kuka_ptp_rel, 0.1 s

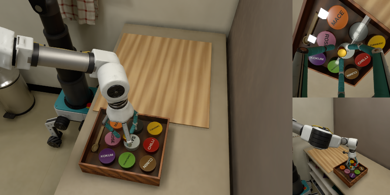R joints 72 75 -99 98 80 -62 26, 489 -519 91, 5 1 -100, 100 1 5, 44, tips 0 -28 199, 24 14 199, -25 15 199. Torso joints 516. Base. Camera 650 -950 870, -12 62 -78, 98 19 -1

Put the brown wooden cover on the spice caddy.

PTP_REL {A1 0.90, A2 0.80, A3 0.73, A4 1.06, A5 0.37, A6 -1.57, A7 -0.03}
GRIP(53.6)
SET_thumb({thumb_x 0.0, thumb_y -1.9, thumb_z 0.0})
SET_index({index_x 1.4, index_y 1.0, index_z 0.0})
SET_middle({middle_x -1.4, middle_y 0.5, middle_z 0.0})
